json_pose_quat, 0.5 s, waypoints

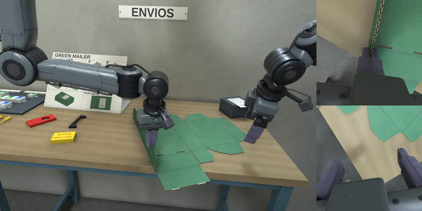R 266 -297 151, 29 15 -95, 96 1 29, 94. L 191 -1 62, 7 9 -99, 61 -79 -3, 3. Base. Camera -339 -213 435, 87 31 -38, 35 -94 3
{"right": {"position": [0.266, -0.297, 0.151], "rotation": [0.052, 0.687, 0.708, 0.155], "gripper": 0.094}, "left": {"position": [0.191, -0.001, 0.062], "rotation": [0.034, -0.946, -0.320, -0.047], "gripper": 0.003}, "base": [0.000, 0.000, 0.000]}

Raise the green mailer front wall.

{"right": {"position": [0.265, -0.297, 0.151]}, "left": {"position": [0.203, -0.079, 0.060], "rotation": [0.041, -0.842, -0.537, -0.033], "gripper": 0.000}}
